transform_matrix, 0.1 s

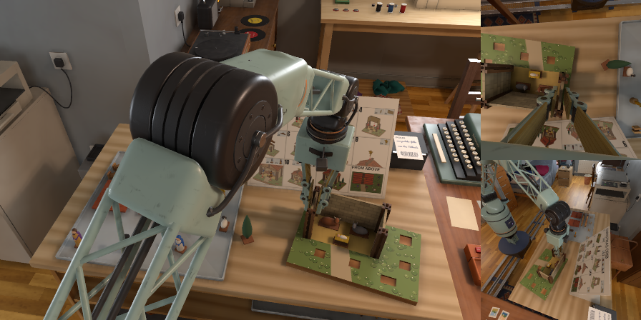R 896 -352 108, -1 1 -100, 20 98 0, 18. Base. Camera 185 -286 888, 73 13 -67, 16 -99 -2
matrix: -0.979 0.204 -0.009 0.896 0.204 0.979 0.006 -0.352 0.010 0.004 -1.000 0.108; gripper: 0.018
base: 0.000 0.000 0.000

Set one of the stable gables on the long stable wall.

matrix: -0.979 0.204 -0.010 0.896 0.204 0.979 0.007 -0.352 0.011 0.005 -1.000 0.141
